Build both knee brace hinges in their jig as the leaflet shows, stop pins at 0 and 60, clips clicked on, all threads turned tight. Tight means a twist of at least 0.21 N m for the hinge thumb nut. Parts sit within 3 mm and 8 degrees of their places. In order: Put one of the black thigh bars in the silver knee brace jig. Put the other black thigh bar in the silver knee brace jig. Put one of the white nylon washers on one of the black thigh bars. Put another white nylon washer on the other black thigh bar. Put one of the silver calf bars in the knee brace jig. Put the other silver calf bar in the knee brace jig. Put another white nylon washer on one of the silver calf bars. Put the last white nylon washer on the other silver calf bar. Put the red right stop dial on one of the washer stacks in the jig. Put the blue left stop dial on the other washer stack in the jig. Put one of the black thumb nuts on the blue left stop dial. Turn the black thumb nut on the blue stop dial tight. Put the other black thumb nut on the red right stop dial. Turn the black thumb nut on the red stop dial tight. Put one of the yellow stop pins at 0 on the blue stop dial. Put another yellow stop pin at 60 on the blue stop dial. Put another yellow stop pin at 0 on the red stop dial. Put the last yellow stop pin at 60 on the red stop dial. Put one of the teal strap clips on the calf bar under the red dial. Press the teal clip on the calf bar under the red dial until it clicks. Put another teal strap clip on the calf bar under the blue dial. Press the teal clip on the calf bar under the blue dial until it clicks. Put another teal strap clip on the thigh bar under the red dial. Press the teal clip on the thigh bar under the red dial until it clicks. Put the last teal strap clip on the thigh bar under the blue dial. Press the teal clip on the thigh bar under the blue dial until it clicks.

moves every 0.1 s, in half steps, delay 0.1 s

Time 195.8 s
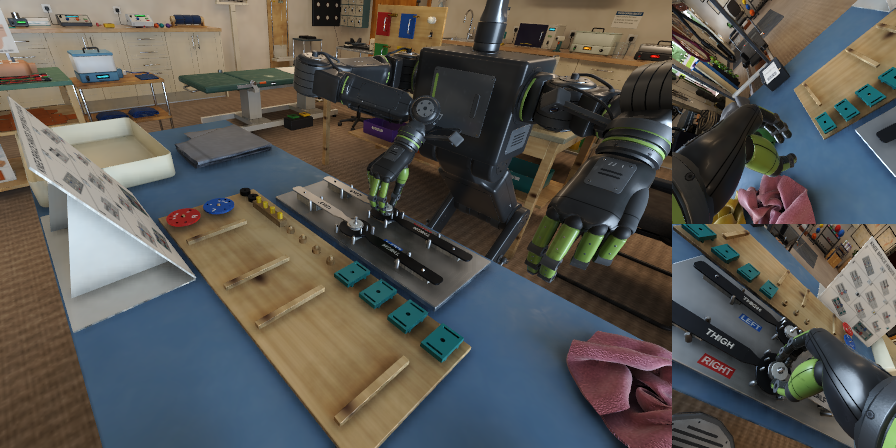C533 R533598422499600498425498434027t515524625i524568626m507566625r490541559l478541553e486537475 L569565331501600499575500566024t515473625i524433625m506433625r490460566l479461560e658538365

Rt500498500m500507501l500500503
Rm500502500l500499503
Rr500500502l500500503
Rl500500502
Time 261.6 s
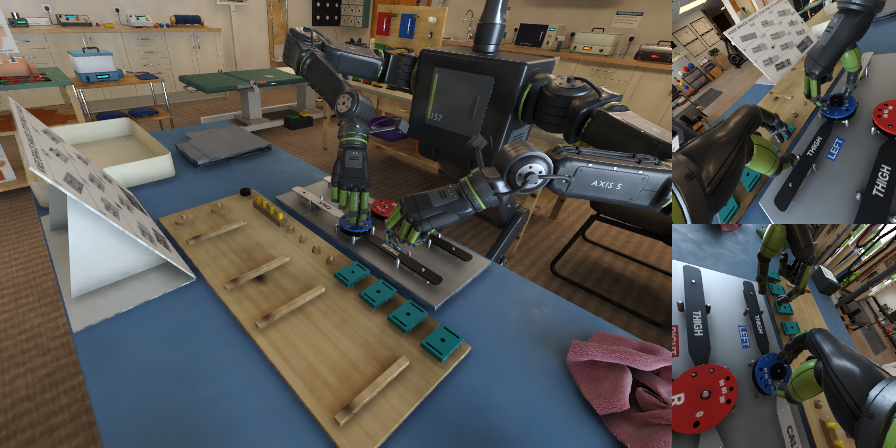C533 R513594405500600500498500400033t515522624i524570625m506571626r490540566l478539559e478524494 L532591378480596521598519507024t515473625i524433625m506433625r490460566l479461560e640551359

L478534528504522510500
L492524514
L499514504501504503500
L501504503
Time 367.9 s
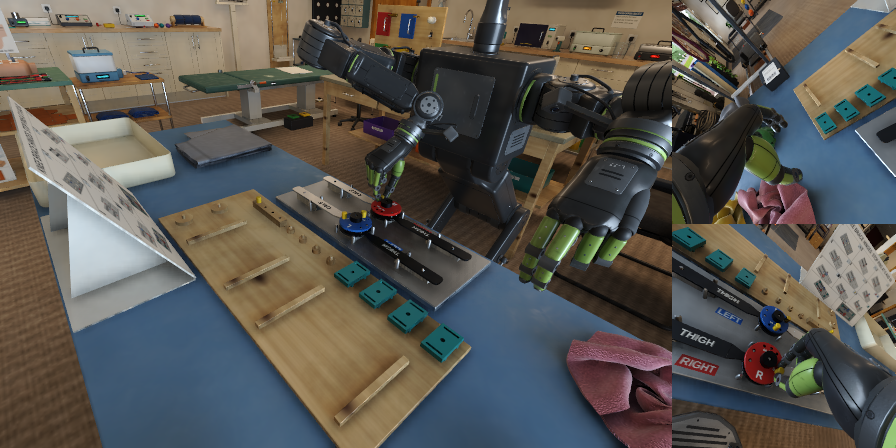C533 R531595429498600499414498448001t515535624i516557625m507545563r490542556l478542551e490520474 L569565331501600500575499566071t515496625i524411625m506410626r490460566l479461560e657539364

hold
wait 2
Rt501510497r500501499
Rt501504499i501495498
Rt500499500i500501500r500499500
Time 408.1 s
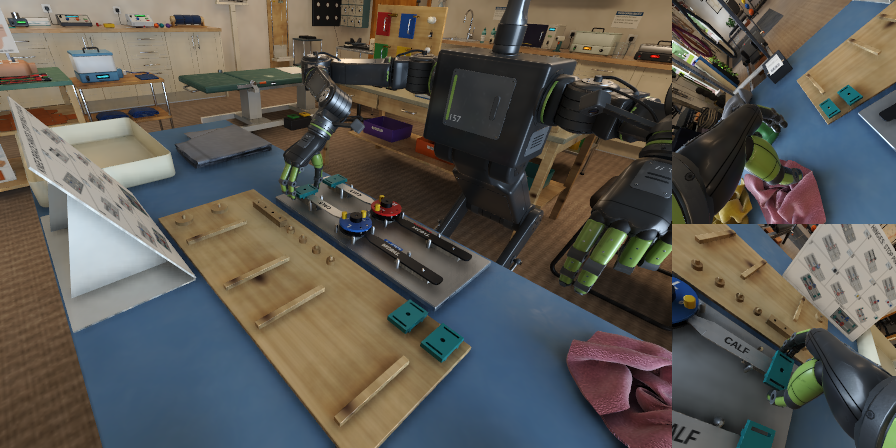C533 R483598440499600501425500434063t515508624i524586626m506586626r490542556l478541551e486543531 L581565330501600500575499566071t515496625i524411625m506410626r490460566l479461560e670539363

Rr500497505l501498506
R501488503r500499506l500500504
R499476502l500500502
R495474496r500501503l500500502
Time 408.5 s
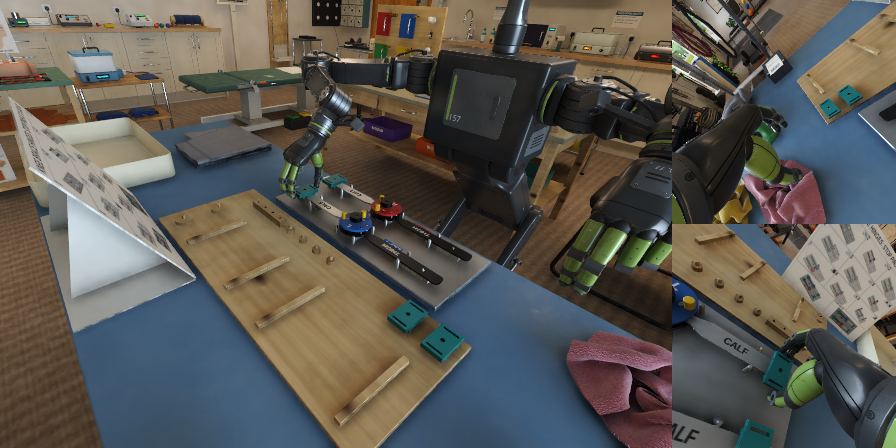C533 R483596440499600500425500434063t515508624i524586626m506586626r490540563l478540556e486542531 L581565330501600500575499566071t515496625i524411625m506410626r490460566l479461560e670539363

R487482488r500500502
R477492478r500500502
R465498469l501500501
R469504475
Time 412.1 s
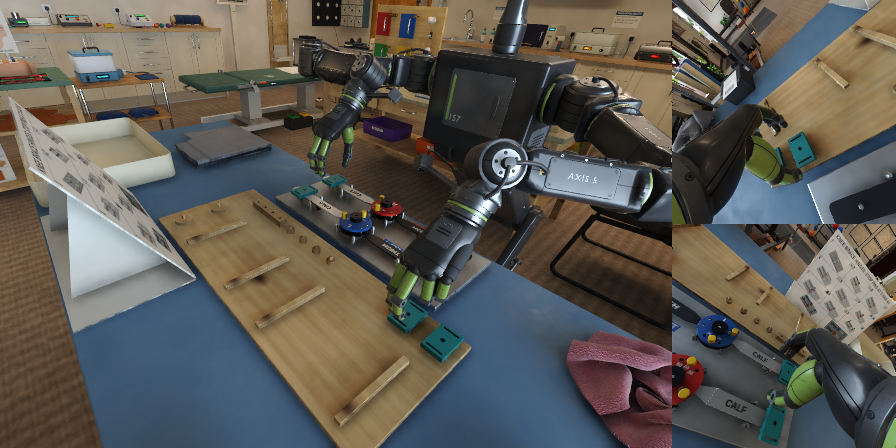C533 R502580436498600500425499434062t515508624i524586626m506586626r490540566l479539559e485534520 L533596343502600500575498566071t515496625i524411625m506410626r490460566l479461560e627552357

R516494502 L497520501
R510496502 L502508501
R504498501
hold
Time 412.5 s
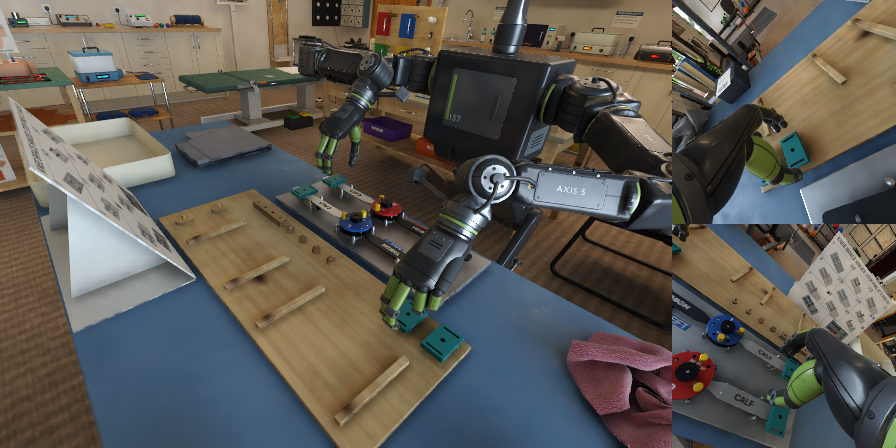C533 R505579436498600500425499434062t515508624i524586626m506586626r490540566l479539559e485534518 L533599343502600500575499566071t515496625i524411625m506410626r490460566l479461560e627553357

hold
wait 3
L501504503
L503512503
L504518501
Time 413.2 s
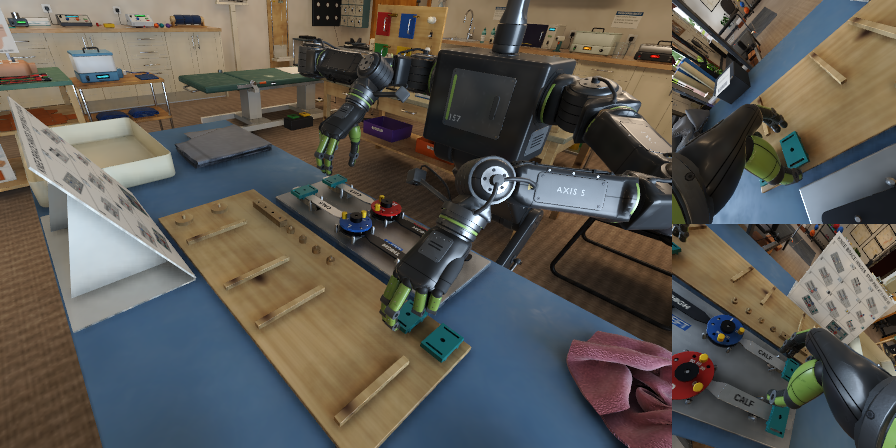C533 R504579436499600500425499434062t515508624i524586626m506586626r490540566l479539559e485534518 L533600343502600500575499566071t515496625i524411625m506410626r490460566l479461560e627554358

L504518501499502502500
L502514501
L502510501
hold
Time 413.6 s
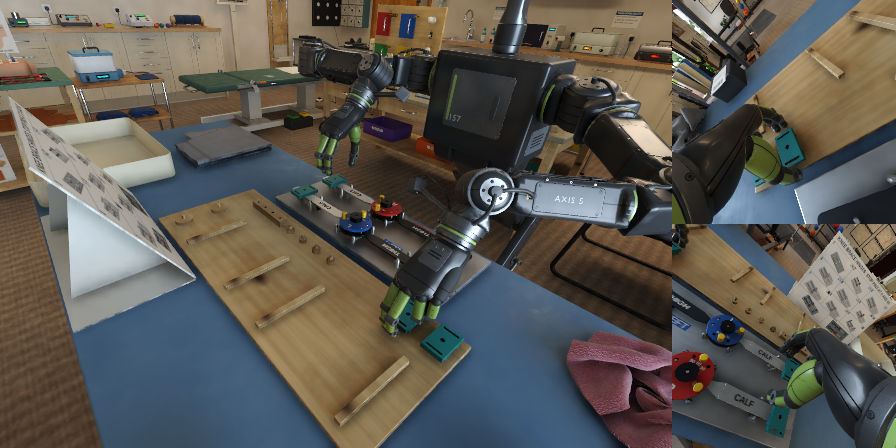C533 R504579436499600500425499434062t515508624i524586626m506586626r490540566l479539559e485534518 L533604343501600500575500566071t515496625i524411625m506410626r490460566l479461560e628556358

hold
hold
Lt500489500i500512500m500512500
hold
Lt500490500m500510500
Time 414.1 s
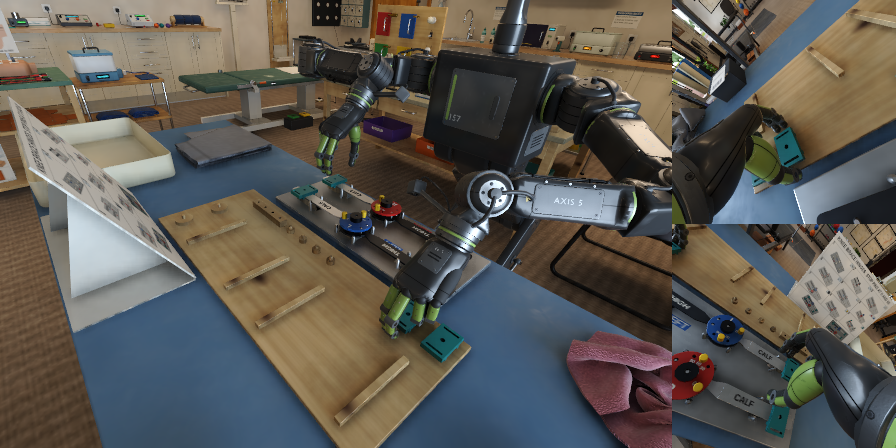C533 R504579436499600500425499434062t515508624i524586626m506586626r490540566l479539559e485534518 L533604343501600500575500566059t515491625i524417626m506416626r490460566l479461560e628556358

Lt500497500i500500499m500500499
L501498503t501491499i499502500m500502499r500500497l500500498
Lt501485498i499506499m500505498
Lm500506499r500500497l501500497
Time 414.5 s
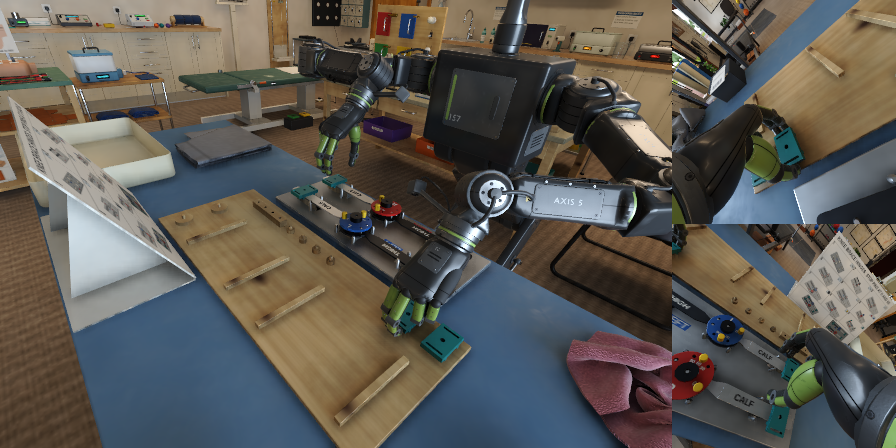C533 R504579436499600500425499434062t515508624i524586626m506586626r490540566l479539559e485534518 L533604343501600500575500566054t515488625i523418625m506418625r490460565l479461559e628556358

Lt500485498i500511499m500510498r500500497
Lr500500497l501499497
Lt501484498r500500497
Li499509499m500508499r500500497l500500498
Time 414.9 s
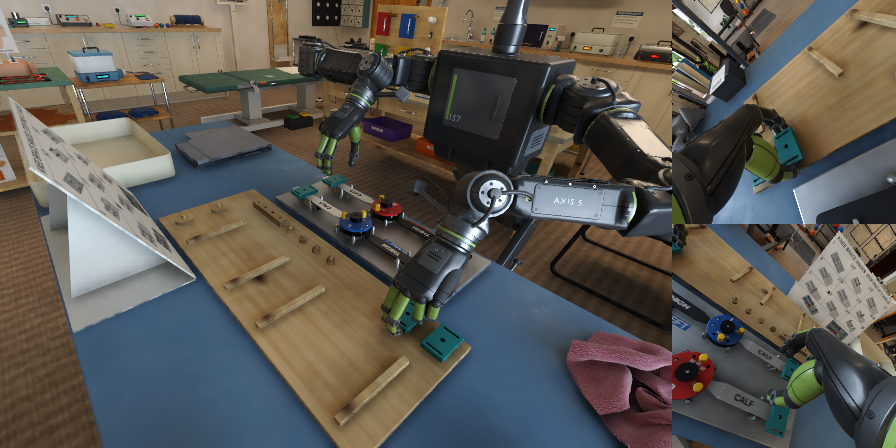C533 R504579436499600500425499434062t515508624i524586626m506586626r490540566l479539559e485534518 L533604343501600500575499566053t515488624i524420625m506420625r490460561l479460555e628556358

L502492501l500500498
L502482501r500499497l500500498
L505470509
L511458520l500499498
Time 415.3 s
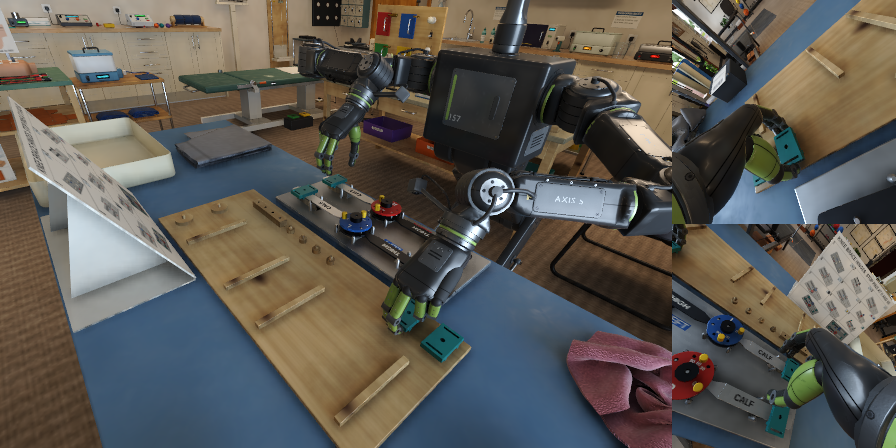C533 R504579436499600500425499434062t515508624i524586626m506586626r490540566l479539559e485534518 L533602343501600500575500566053t515488624i524420625m506420625r490459558l479460553e629555358

L526454538e519478495
L544462563r499499499e532482496
L556476581e538490498
L558488586e532494500
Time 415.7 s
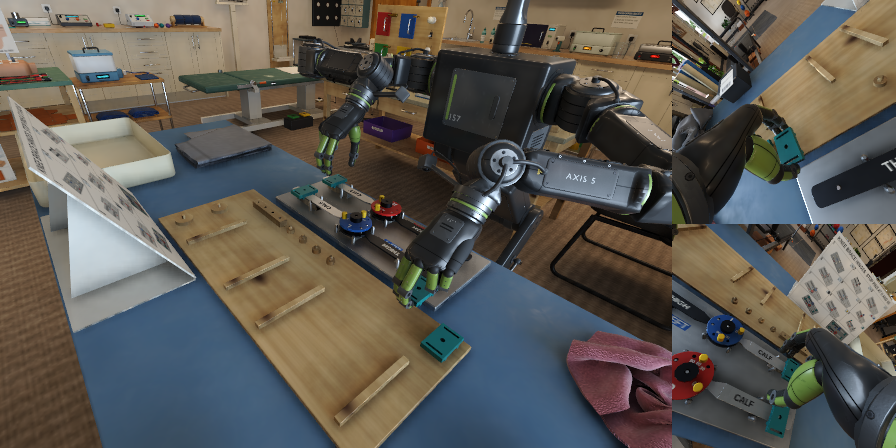C533 R504579436499600500425499434062t515508624i524586626m506586626r490540566l479539559e485534518 L540594354500600500575500566053t515488624i524420625m507420625r490459556l478459551e635551357

L558494586r500498499l500499500
L558498586
L558500586
L555502583
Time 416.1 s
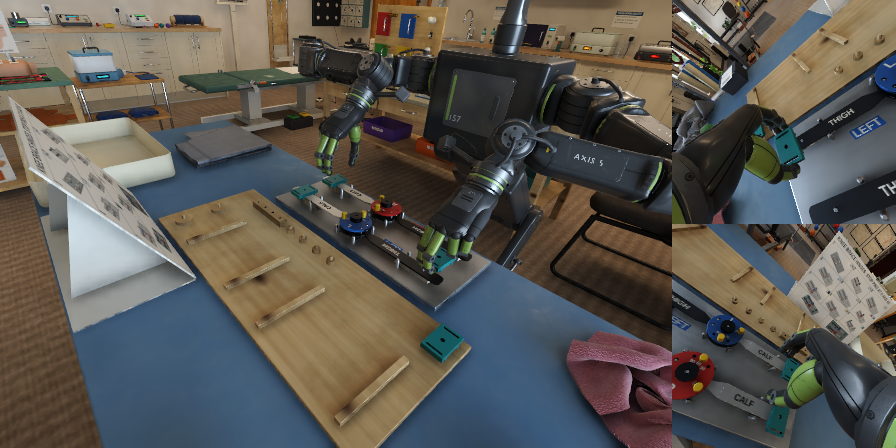C533 R504579436499600500425499434062t515508624i524586626m506586626r490540566l479539559e485534518 L553593372500600499575501566053t515488624i524420625m507420625r490457556l478458551e642552357

L548504573
L539506559501498498500
L527510539
L511512520
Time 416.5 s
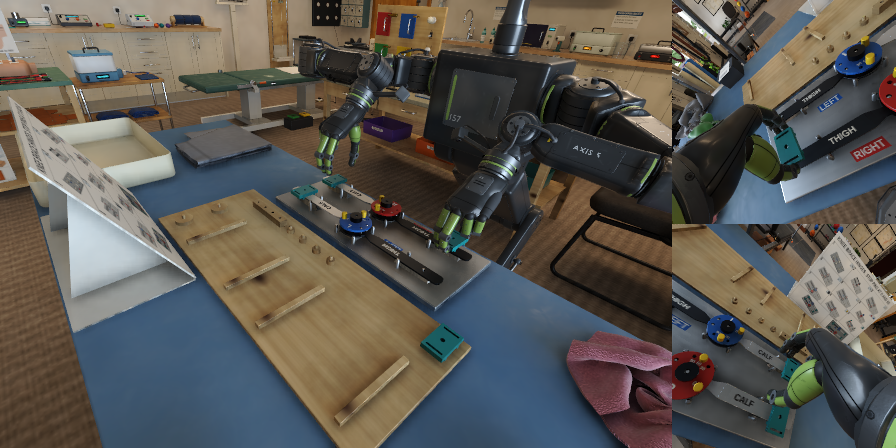C533 R504579436498600500425499434062t515508624i524586626m506586626r490540566l479539559e485534518 L562594386500600500575500566053t515488624i524420625m507420625r490457556l478458551e643553357

L504510506e500498500
hold
hold
hold
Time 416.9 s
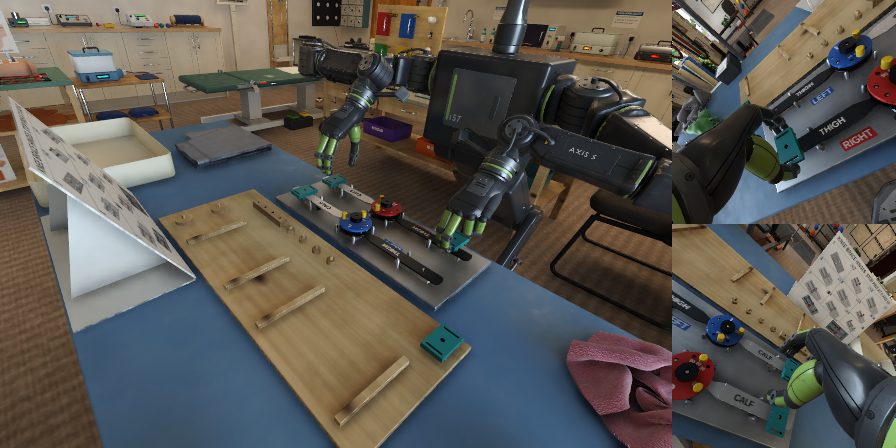C533 R504579436499600500425499434062t515508624i524586626m506586626r490540566l479539559e485534518 L563596387501600500575500566053t515488624i524420625m507420625r490457556l478458551e643553357

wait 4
L502502501
L502504501
L502506501
L502506501
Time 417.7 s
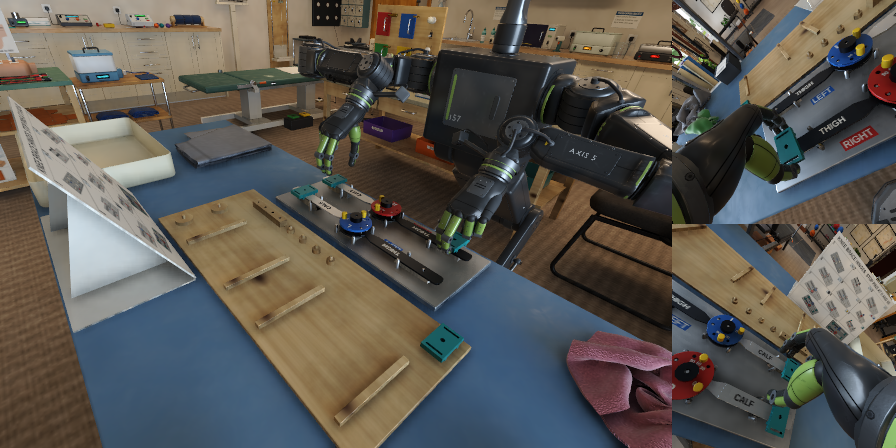C533 R504579436499600500425499434062t515508624i524586626m506586626r490540566l479539559e485534518 L563597387501600500575500566053t515488624i524420625m507420625r490457556l478458551e643554357

L502506501
L502506501
L502506501
L501506503
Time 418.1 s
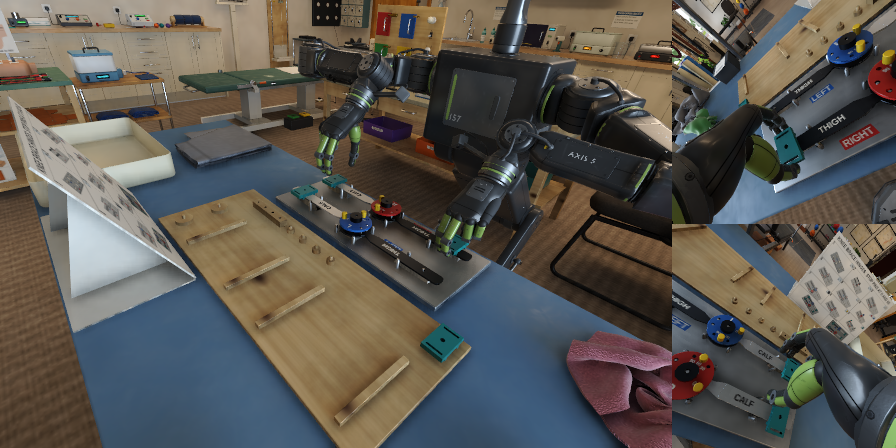C533 R504579436499600500425499434062t515508624i524586626m506586626r490540566l479539559e485534518 L563599387501600500575499566053t515488624i524420625m507420625r490457556l478458551e644555358

L501506503
L501506503
Lt503483498m499508498
L501498503
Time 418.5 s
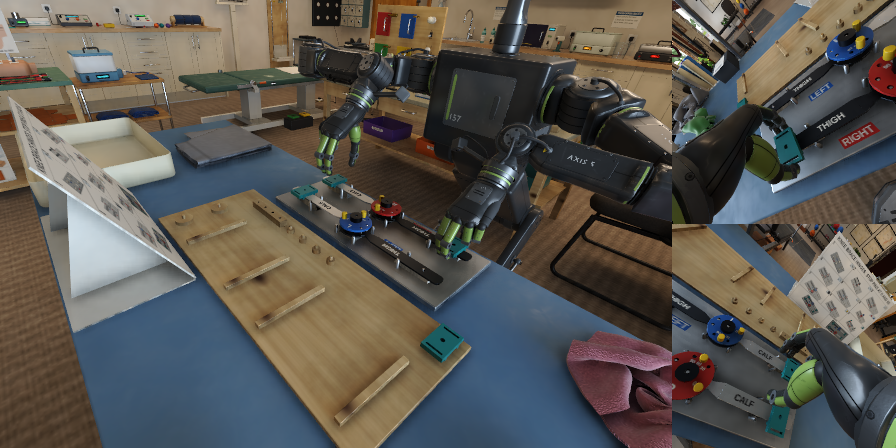C533 R504579436498600500425499434062t515508624i524586626m506586626r490540566l479539559e485534518 L563600387500600500575500566053t515488624i524420625m506420625r490457556l478458551e644555358

hold
hold
hold
hold
hold
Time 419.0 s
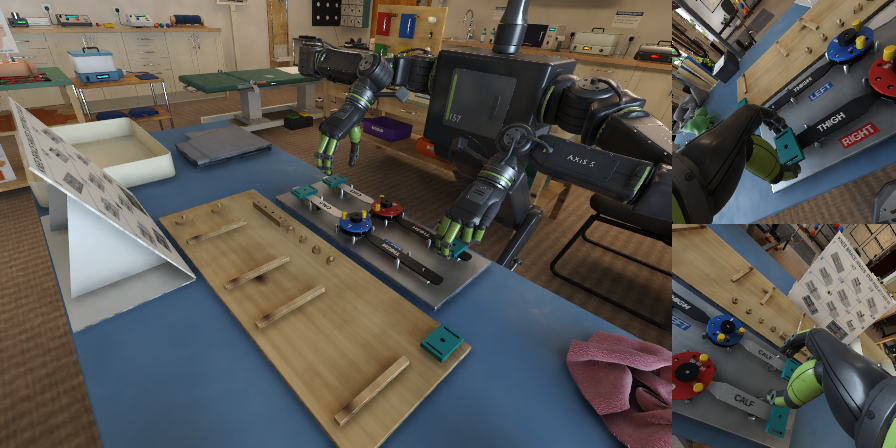C533 R504579436499600500425499434062t515508624i524586626m506586626r490540566l479539559e485534518 L563600387501600500575500566053t516488624i523420625m506420625r490457556l478458551e644555358

L503498499
L503498497
Lt500483498m500507499
Lt499487499i500506500m500505499
Lt500496500i500502500m500502500
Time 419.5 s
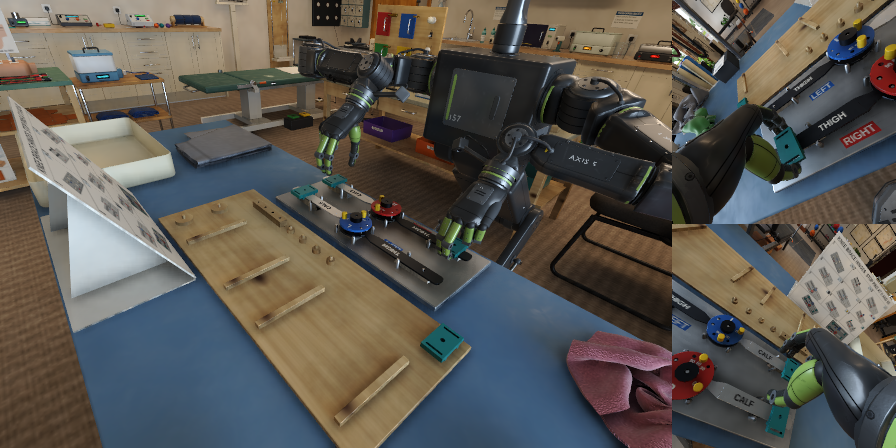C533 R504579436499600500425499434062t515508624i524586626m506586626r490540566l479539559e485534518 L564600386501600500575500566053t517488624i524420625m506420625r490457556l478458551e645555358

Lt500501500i500499500m500499500
Lt500503500i500497500m500497500
Lt500504500i500496500m500496500
hold
Lt500501500i500498500m500497500r500502502l500501502
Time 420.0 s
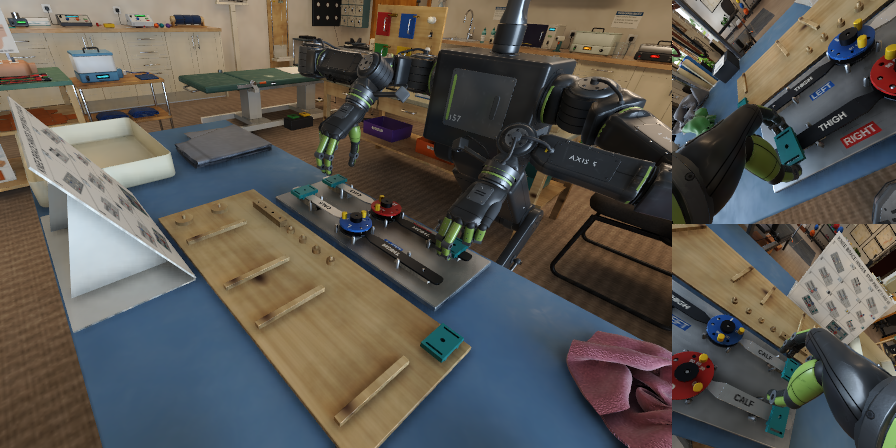C533 R504579436499600500425499434062t515508624i524586626m506586626r490540566l479539559e485534518 L564600386501600500575500566061t516492625i524416625m506417625r490457556l478458551e645555358

Lt499500500r500501504l501502503
L501496503i500499500r500502507l501502506
L501484503l500501504
L500474500r500500504
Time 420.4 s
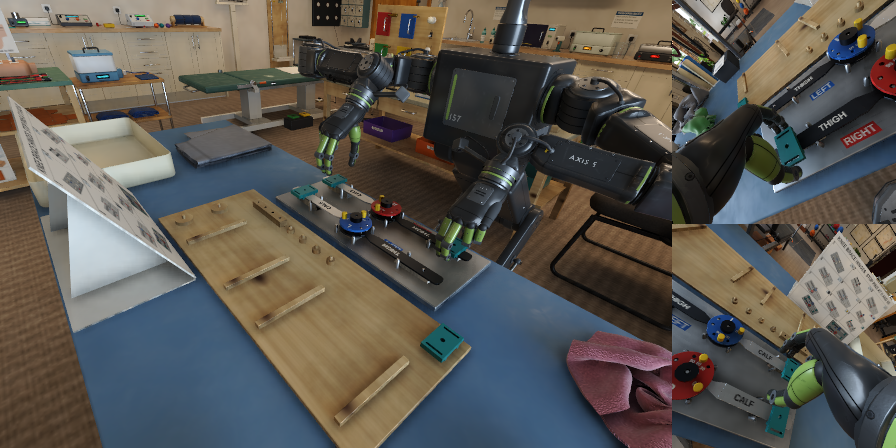C533 R504579436499600500425499434062t515508624i524586626m506586626r490540566l479539559e485534518 L564600386501600500575499567063t516493625i524415625m506414625r490459561l479460556e644554358

L493476495r500500502l500500502
L486484488r500500502
L472492478
L464498472r500500502l501500501
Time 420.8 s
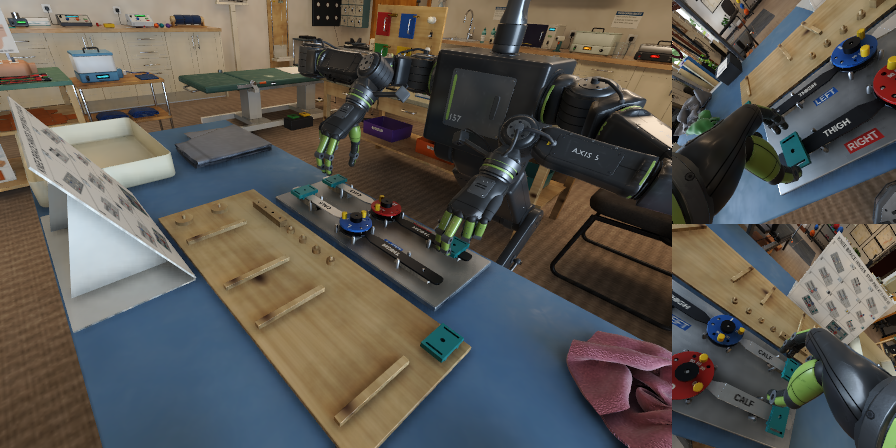C533 R504579436498600500425499434062t515508624i524586626m506586626r490540566l479539559e485534518 L561596384501600500575500566063t516493625i524415625m506414625r490459565l478460558e642553357

L470506477r500501501
L483508489
L495506496l500500501
hold
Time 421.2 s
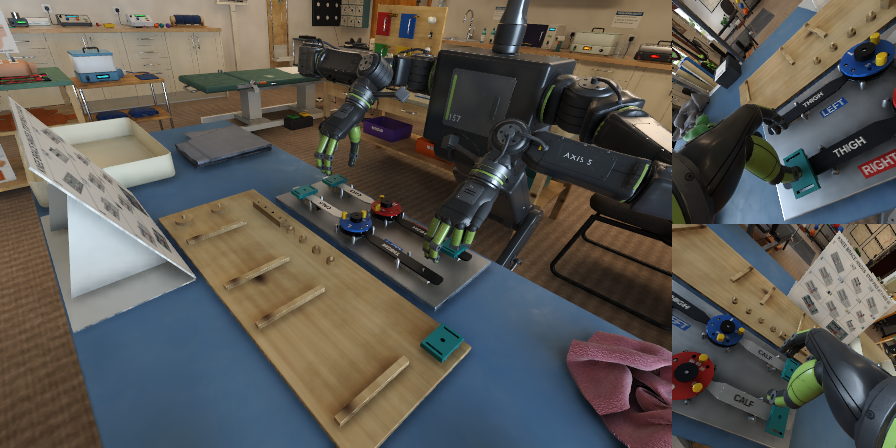C533 R504579436499600500425499434062t515508624i524586626m506586626r490540566l479539559e485534518 L556597380501600500575499566065t515495624i524414625m506414625r490460566l479461559e640554357

Lt499497500
Lt499496500
hold
L502508501t499495500
L502512501
L502516501t500494500
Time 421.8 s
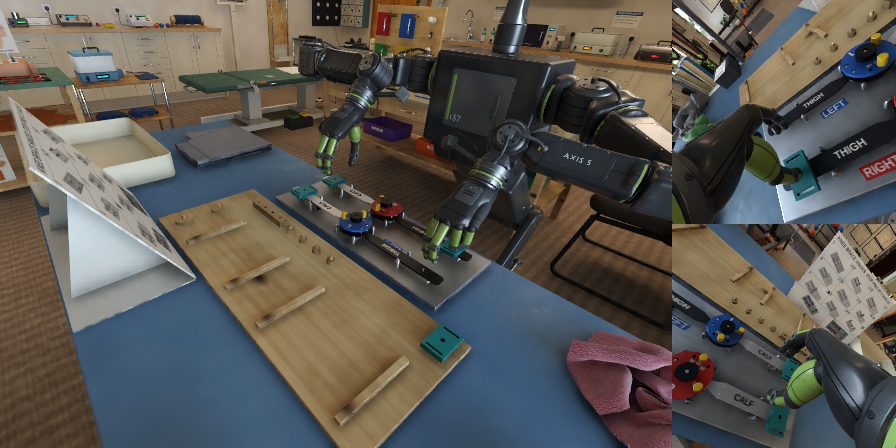C533 R504579436498600500425499434062t515508624i524586626m506586626r490540566l479539559e485534518 L555597380501600500575499566066t515495624i524414625m506414625r490460566l479461560e640554357

L504518501497500501500t500493500
L504518500t500492500
L504518500
Lt500491501
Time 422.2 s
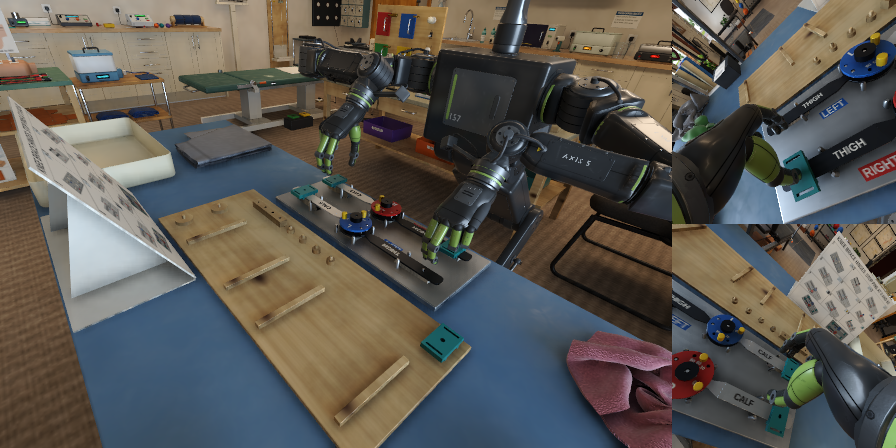C533 R505579436498600500425499434062t515508624i524586626m506586626r490540566l479539559e485534518 L555597380501600501575499566066t515496624i524414625m506414625r490460566l479461560e640554357

Lt500490501
hold
Lt501489501
L503516499
L503496497t501489500
L501476492t501493501i500496500m500496500
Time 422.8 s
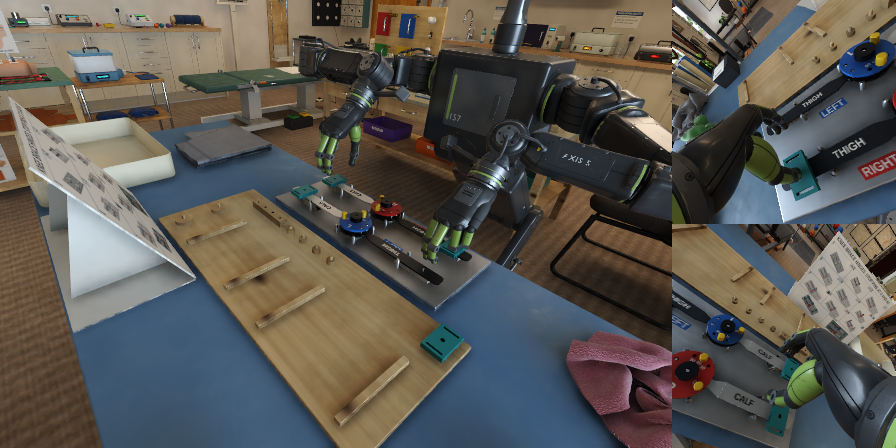C533 R505579436498600500425499434062t515508624i524586626m506586626r490540566l479539559e485534518 L556597380502600501575498566060t515490625i524414625m506414625r490460566l479461560e640554357

L496464473t500501500
L492464451t500508500
L485474429t500508499
L482482415
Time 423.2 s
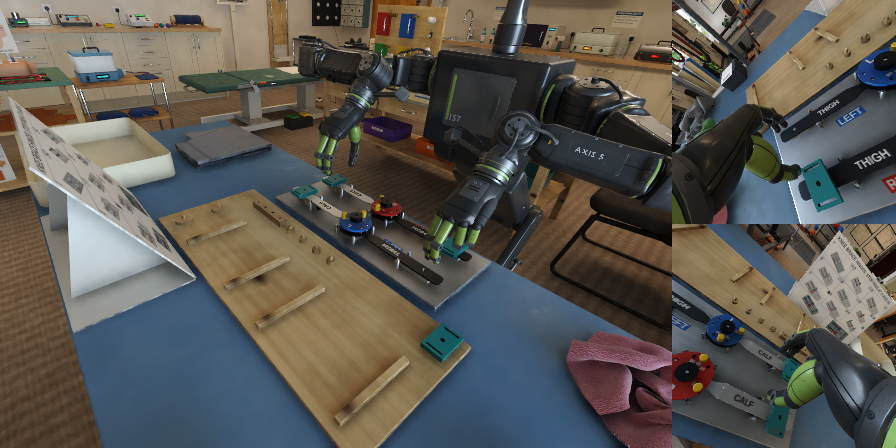C533 R504579436498600500425499434062t515508624i524586626m506586626r490540566l479539559e485534518 L553591370501600499575500566067t515493625i524411625m506411625r490460566l479461560e642551357

L481490408t500503500
L479494407
L479496407497500501500e496494499
L480500410e490492498
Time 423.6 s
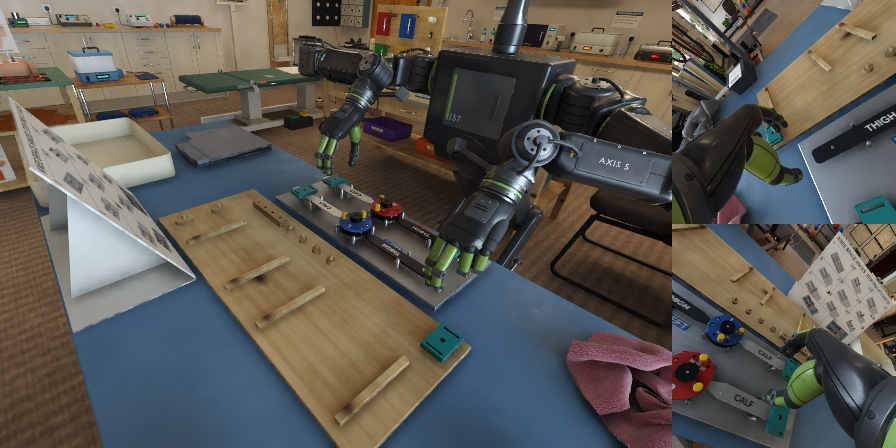C533 R504579436498600500425499434062t515508624i524586626m506586626r490540566l479539559e485534518 L549590349501600499575500566070t515496625i524411625m506411625r490460566l479461560e643550357

L481508413
L482516422
L487528445
L493534469
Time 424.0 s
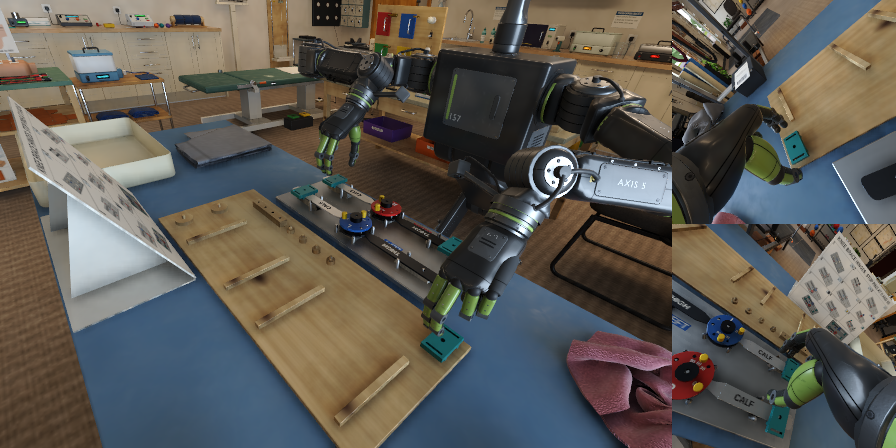C533 R504579436498600500425499434062t515508624i524586626m506586626r490540566l479539559e485534518 L545594332501600499575500566070t515496625i524411625m506411625r490460566l479461560e639550357

L498528488
L500516500
L500506504
hold
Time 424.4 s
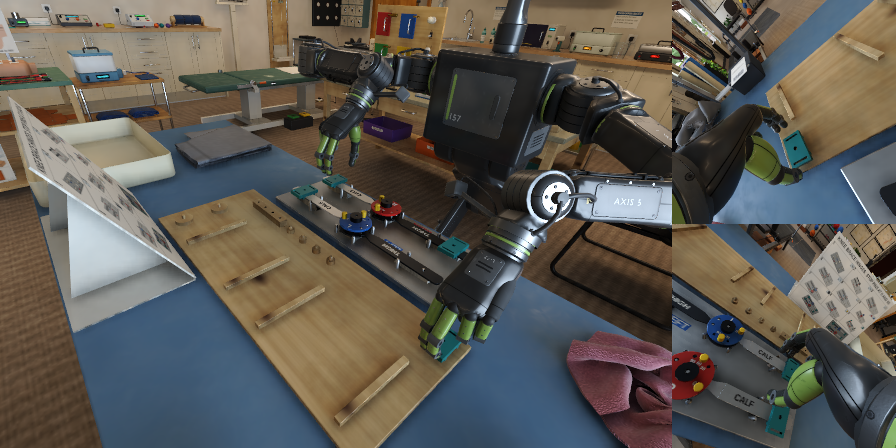C533 R505579436498600500425499434062t515508624i524586626m506586626r490540566l479539559e485534518 L545598331501600499575500566070t515496625i524411625m506411625r490460566l479461560e639552357

L499498502
hold
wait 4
L501506503
L499514504
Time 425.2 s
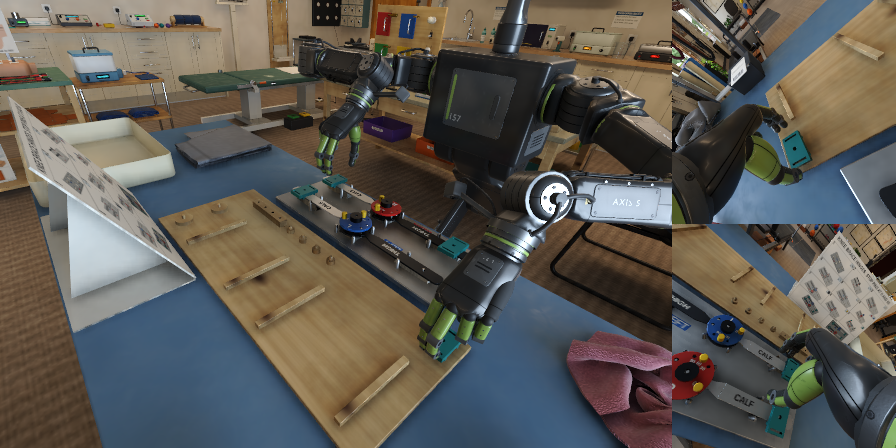C533 R504579436498600500425499434062t515508624i524586626m506586626r490540566l479539559e485534518 L544599331501600499575500566070t515496625i524411625m506411625r490460566l479461560e639553357

L499520504
L499522504502500501500
L501516503
L502510501
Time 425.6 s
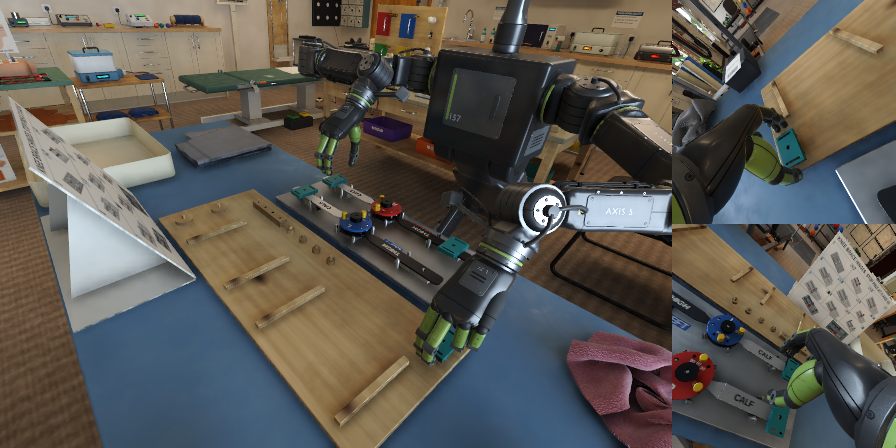C533 R504579436499600500425499434062t515508624i524586626m506586626r490540566l479539559e485534518 L544603331500600500575500566070t515496625i524411625m506411625r490460566l479461560e638554357

L502504501
hold
hold
Lt500489500i500512500m500512500
hold
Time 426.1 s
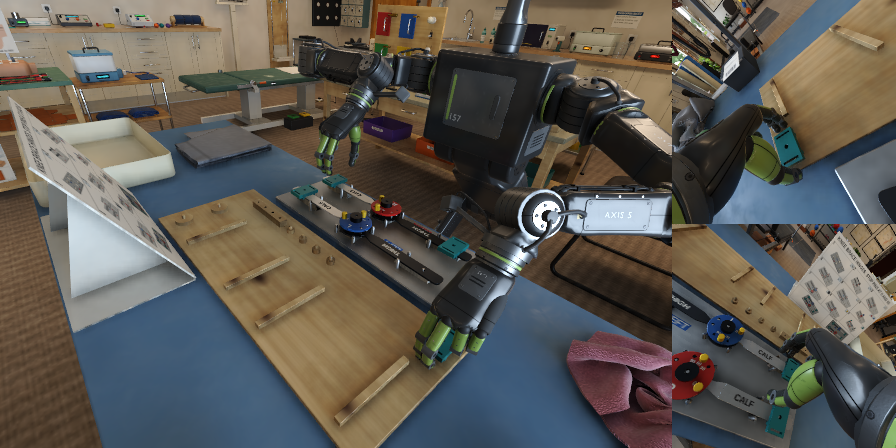C533 R504579436498600500425499434062t515508624i524586626m506586626r490540566l479539559e485534518 L544604331501600500575500566070t515496625i524411625m506411625r490460566l479461560e638555357

Lt500490500i500505500m500506500
Lt500497500l500500499
Lt500491499i499502500m500502499r500500498l500500498
Lt501486498i499507499m500507498r500500497l501500497
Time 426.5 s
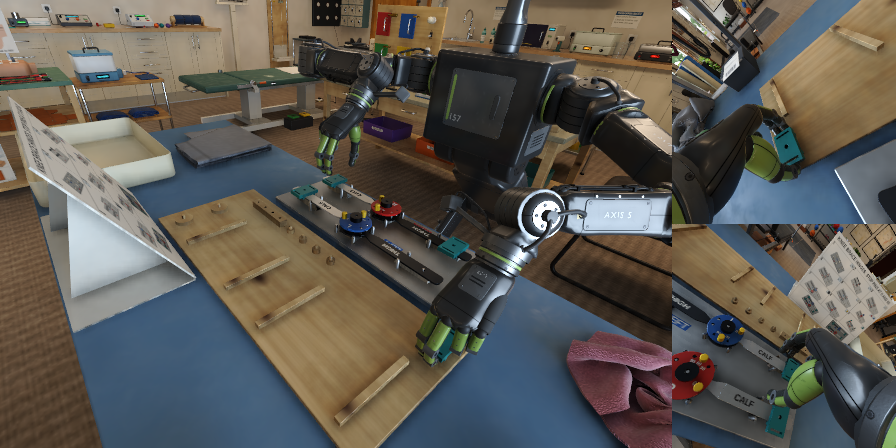C533 R504579436498600500425499434062t515508624i524586626m506586626r490540566l479539559e485534518 L544604331500600500575500566055t515489625i524418625m506418625r490460566l479461559e638555357

Lr500500497
Lt501485498i499511499m500510498r500500497l501499498
Lr500500497l500500498
Lm500509499r500500497l500500498
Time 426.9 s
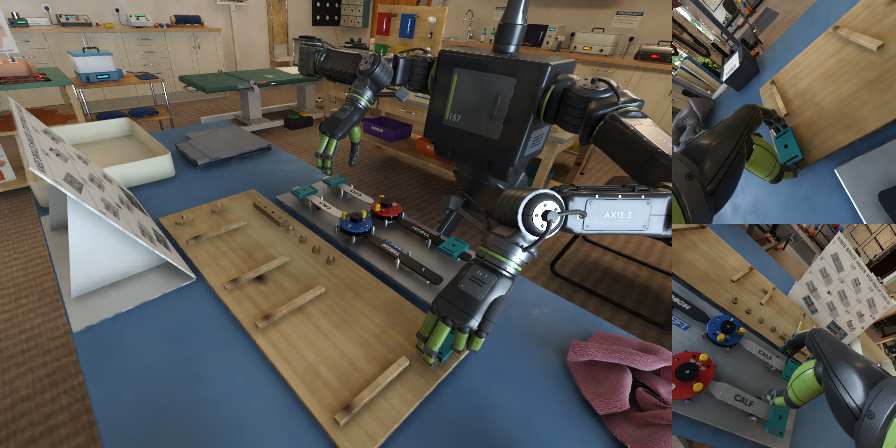C533 R504579436498600500425499434062t515508624i524586626m506586626r490540566l479539559e485534518 L544604331500600500575500566053t515488624i523420625m506420625r490460561l479460556e638555357

Lt500484498i500509499r500500497l500500498
L501492503
L501484503t500483498r500499497l500499498
L501472507
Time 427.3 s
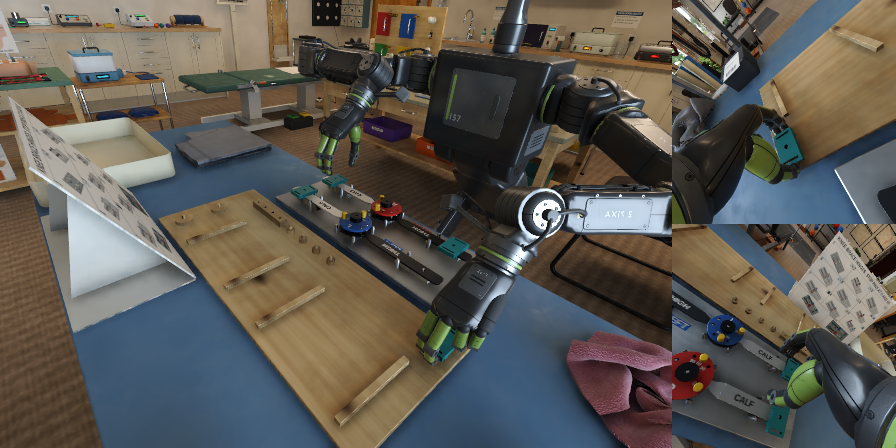C533 R504579436498600500425499434062t515508624i524586626m506586626r490540566l479539559e485534518 L544603331500600500575500566053t515488624i524420625m506420625r490460558l479460553e639554357

L500458517
L499454540t501483498i499508499r499499499l500499498
L500460569
L501474589501502498500e499488497
